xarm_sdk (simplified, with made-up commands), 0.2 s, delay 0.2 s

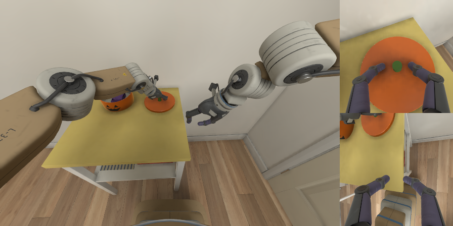R 405 -98 131, 27 33 -90, 2 -94 -34, 30, tips 0 -23 146, 0 23 146. L 674 65 32, 58 -20 -79, -32 -95 0, 52, tips 0 35 146, 0 -33 147. Base. Head 0 46. Camera 118 -1 480, 69 0 -72, 0 -100 0
right.set_servo_cartesian([405.2, -98.5, 131.1, -159.7, -15.3, -4.6])
right.set_gripper_position(202)
right.move_thumb(0.0, -23.5, 146.4)
right.move_index(0.0, 23.1, 146.5)
left.set_servo_cartesian([674.3, 64.8, 32.5, 179.7, -37.8, -18.3])
left.set_gripper_position(349)
left.move_thumb(0.0, 34.8, 146.2)
left.move_index(0.0, -33.5, 146.8)
base.move(0.0, 0.0, 0.0)
head.move(0.0, 45.9)

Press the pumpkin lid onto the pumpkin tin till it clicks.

right.set_servo_cartesian([405.1, -98.2, 131.2, -159.7, -15.3, -4.6])
right.set_gripper_position(204)
right.move_thumb(0.0, -24.2, 145.7)
right.move_index(0.0, 23.7, 146.5)
left.set_servo_cartesian([674.8, 64.7, 31.8, 179.7, -37.8, -18.3])
left.set_gripper_position(338)
left.move_thumb(0.0, 32.4, 146.2)
left.move_index(0.0, -31.2, 146.9)
